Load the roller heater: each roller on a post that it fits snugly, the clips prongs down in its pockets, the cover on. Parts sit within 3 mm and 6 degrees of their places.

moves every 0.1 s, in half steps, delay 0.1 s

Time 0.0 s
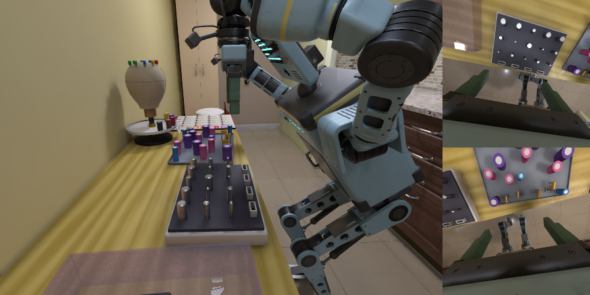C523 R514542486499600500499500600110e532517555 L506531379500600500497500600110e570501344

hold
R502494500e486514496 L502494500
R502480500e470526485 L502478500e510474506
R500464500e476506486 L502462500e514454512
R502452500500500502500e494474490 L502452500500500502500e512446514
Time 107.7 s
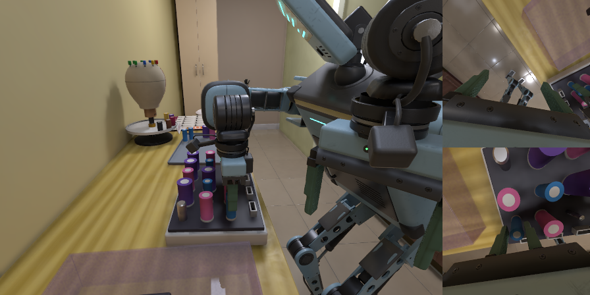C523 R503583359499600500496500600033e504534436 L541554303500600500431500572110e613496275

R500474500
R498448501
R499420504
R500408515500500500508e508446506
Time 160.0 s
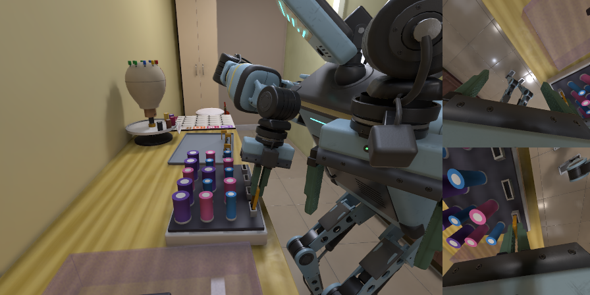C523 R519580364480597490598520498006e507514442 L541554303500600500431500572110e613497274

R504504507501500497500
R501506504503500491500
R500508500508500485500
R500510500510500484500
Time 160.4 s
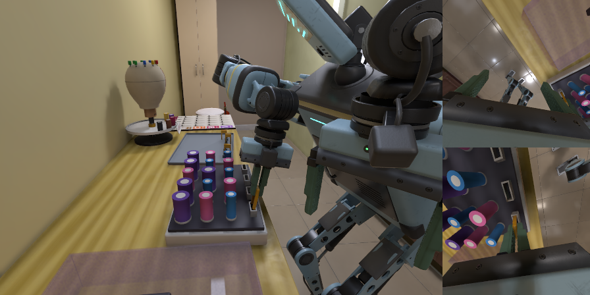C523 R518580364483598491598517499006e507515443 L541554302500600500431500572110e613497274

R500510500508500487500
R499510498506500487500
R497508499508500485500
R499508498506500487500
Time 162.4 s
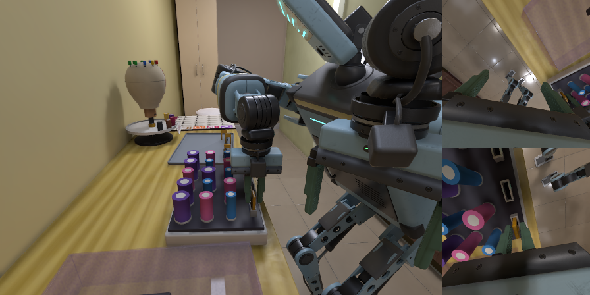C523 R517584364499600500600501500017e505522439 L541554303500600500431500572110e613497274

R500436500
R499412503
R498420526500498500503
R494452567500496500500
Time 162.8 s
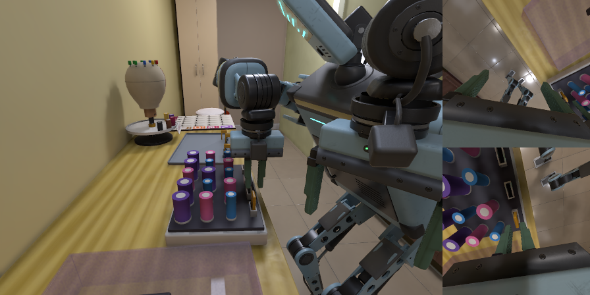C523 R517571364499600500600501500017e507516440 L541554303500600500431500572110e613497274

R489482598500490500500
R488498607499482498500e485500604
R490506606501476497500
R490508608502472499500
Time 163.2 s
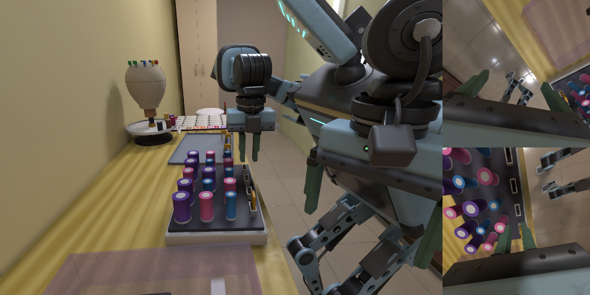C523 R515565382499600499600501508020e504513459 L541554303500600500431500572110e613497274

R490510606502472499500
R490510606502470499500
R490508606502470499500e518520608
R490508606500472500500e528520609
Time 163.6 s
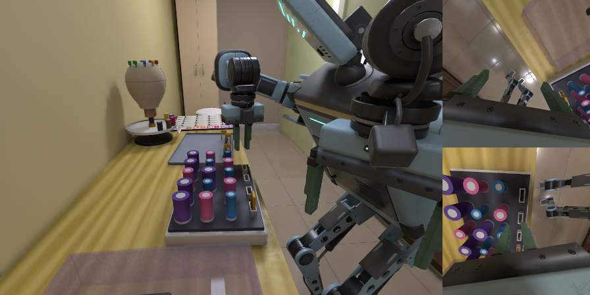C523 R513567406499600499596501529020e504518482 L541554303500600500431500572110e613497274

R490508608500472500500
R490508606502470499500
R489508604502470499500
R490508606502472499500e560530596
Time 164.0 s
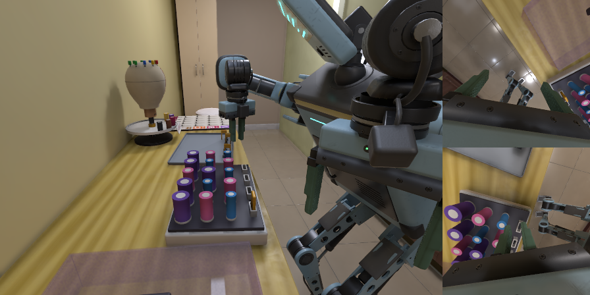C523 R511568430499600499587501550020e512524506 L541554303500600500431500572110e613497274

R490508608502472499500
R490506606502470499500
R489508604502470499500
R489508604500472500500
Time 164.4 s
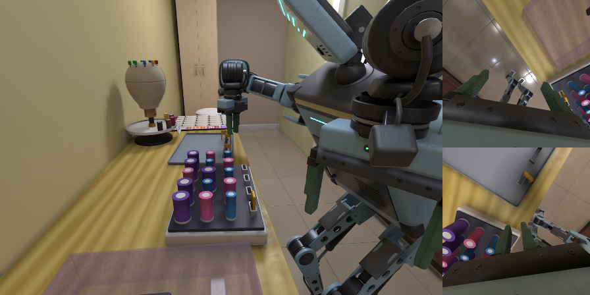C523 R509570454500600500573500568020e527532527 L541554303500600500431500572110e613496274

R490508606501472502500
R490508606503470501500
R489508604502470499500
R488508607502470499500
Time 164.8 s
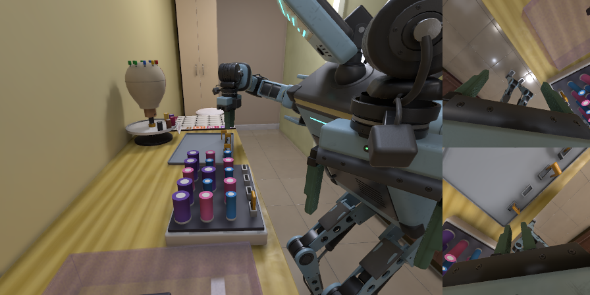C523 R507572477499600500557501582020e546539540 L541554303500600500431500572110e613496274

R488506607500470500500
R490506606500470500500e561522520
R490508606503470501500e553522515
R487510605503472501500e547520508 Le499502498
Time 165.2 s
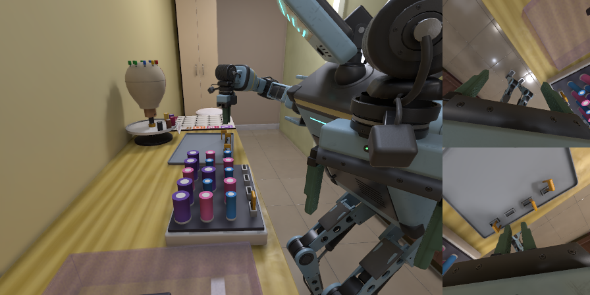C523 R504574501500600499537501593020e562544546 L541554303500600500431500572110e613497274

R487520599501476502500
R491540591502482499500
R494554567502490499500
R494554533
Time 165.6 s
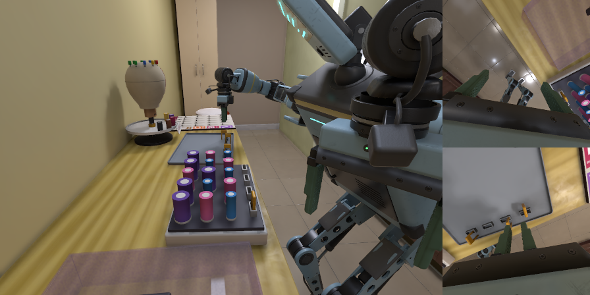C523 R502579523500600500520500598020e572547548 L541554303500600500431500572110e613497274

R497542511
R498522501
R499508498
hold
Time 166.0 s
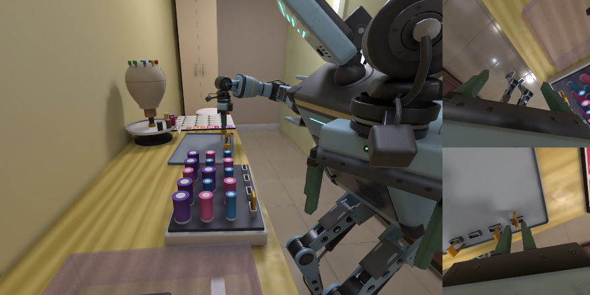C523 R502588528500600500518500598020e575547548 L541554303500600500431500572110e613497274

R500500500
hold
hold
hold
R500500500
R501500502
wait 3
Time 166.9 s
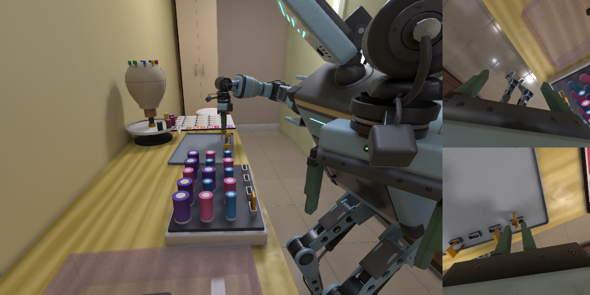C523 R502588528499600501518500598020e575547548 L541554303500600500431500572110e613497274

R500522500500494500500e504508499
R501540502500490500500
R499536503500492500500
R500524500
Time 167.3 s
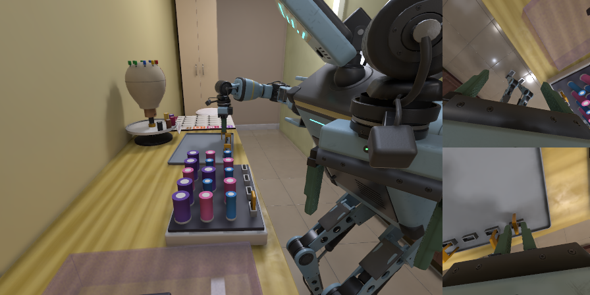C523 R502594529500600501514499599020e576549548 L541554303500600500431500572110e613498274

R500514500
hold
hold
R500500500500500500479
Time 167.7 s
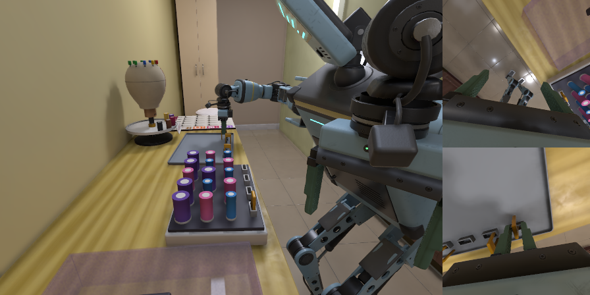C523 R502596529500600501513499599020e576548548 L541554303500600500431500572110e613498274

hold
hold
hold
R500496500
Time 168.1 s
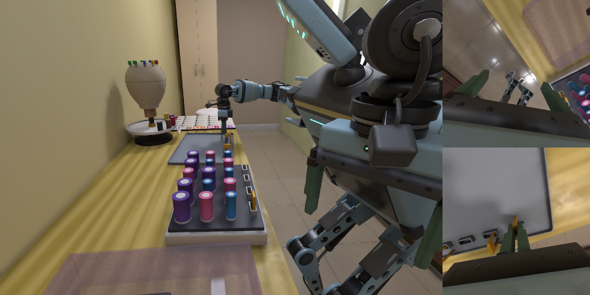C523 R502596529500600501513499599007e576548548 L541554303500600500431500572110e613498274

R500476500
R500450500
R500424500
R499406498
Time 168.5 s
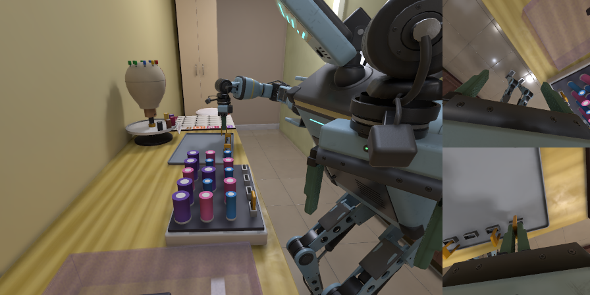C523 R502588529499600501513500599006e576548548 L541554303500600500431500572110e613498274

R501398496
R502402487
R506428454500504500500
R510456419498510501500e468482493
